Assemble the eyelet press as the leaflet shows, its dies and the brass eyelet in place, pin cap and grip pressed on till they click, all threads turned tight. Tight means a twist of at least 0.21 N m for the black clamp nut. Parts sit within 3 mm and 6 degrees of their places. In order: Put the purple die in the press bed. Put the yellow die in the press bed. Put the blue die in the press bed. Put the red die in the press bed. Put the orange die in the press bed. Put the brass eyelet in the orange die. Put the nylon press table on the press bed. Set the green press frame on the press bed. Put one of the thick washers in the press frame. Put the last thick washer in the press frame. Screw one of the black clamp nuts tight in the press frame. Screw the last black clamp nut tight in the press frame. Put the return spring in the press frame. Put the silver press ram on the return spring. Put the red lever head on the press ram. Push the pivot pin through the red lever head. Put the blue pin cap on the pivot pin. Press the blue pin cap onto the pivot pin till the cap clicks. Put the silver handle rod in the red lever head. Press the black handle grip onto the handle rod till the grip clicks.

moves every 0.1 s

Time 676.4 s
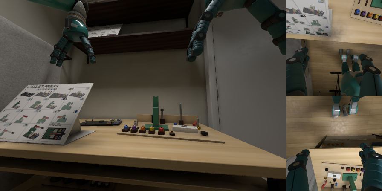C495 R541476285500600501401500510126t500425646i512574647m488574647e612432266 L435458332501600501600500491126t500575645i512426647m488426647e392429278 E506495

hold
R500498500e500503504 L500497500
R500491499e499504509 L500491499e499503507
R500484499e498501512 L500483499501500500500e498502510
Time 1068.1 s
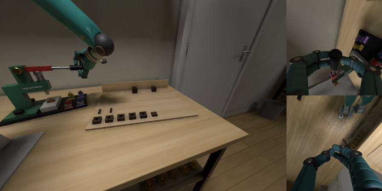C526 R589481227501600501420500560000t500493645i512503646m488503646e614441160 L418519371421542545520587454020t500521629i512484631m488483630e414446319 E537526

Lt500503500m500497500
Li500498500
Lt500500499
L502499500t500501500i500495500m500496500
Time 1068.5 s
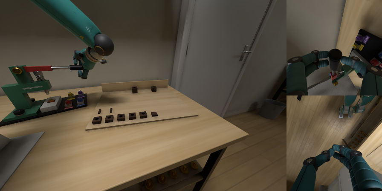C526 R589481227501600501420500560000t500493645i512503646m488503646e614441160 L418519371421542545520587454025t500524629i512482631m488480630e414446319 E537526

L506497497t500509502i500487500m500488500
L512494494t500514507i500482507m500484507
L520489489t500514508i500484508
L527485484m500491507
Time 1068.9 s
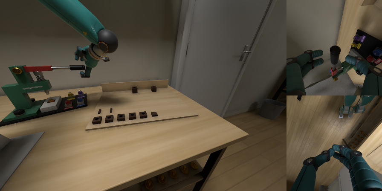C526 R589481227501600501420500560000t500493645i512503646m488503646e614441160 L424516367421542545520587454055t500537636i512464637m488465637e416445320 E537526

L533482481
L535481480
L530484483m500499500
L521489488
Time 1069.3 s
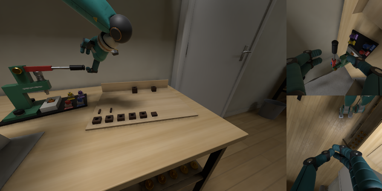C526 R589481227501600501420500560000t500493645i512503646m488503646e614441160 L438509359421542545520587454060t500539638i512462639m488462639e423442321 E537526

L511494494
L503498498
hold
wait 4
L501500500
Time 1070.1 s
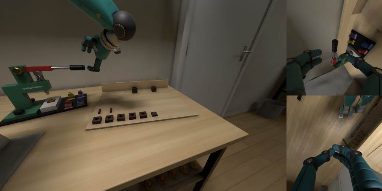C526 R589481227501600501420500560000t500493645i512503646m488503646e614441160 L440508358421542545520587454060t500539637i512462639m488462639e425442322 E537526

hold
hold
hold
hold
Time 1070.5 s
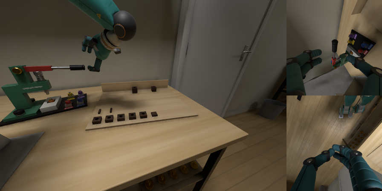C526 R589481227501600501420500560000t500493645i512503646m488503646e614441160 L440508358421542545520587454060t500539637i512462639m488462639e425442322 E537526

hold
hold
hold
hold
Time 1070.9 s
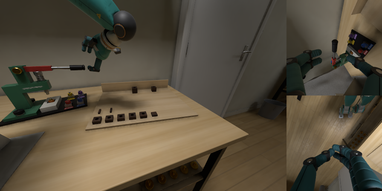C526 R589481227501600501420500560000t500493645i512503646m488503646e614441160 L440508358421542545520587454060t500539637i512462639m488462639e425442322 E537526

done
